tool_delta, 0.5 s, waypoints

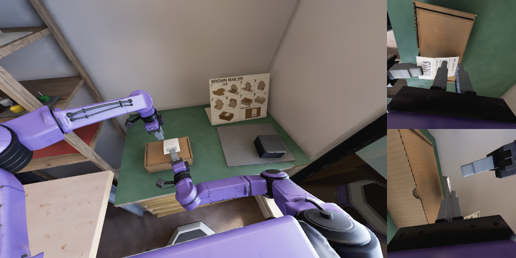R -98 533 320, -38 9 92, -3 -100 8, 0. L -162 493 392, 14 99 3, -20 0 98, 20. Base. Head -11 49. Camera 664, 0 75 66, 100 0 0

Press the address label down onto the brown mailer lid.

R501473504510500500501 L471500548500500499500 B500500500 E501500
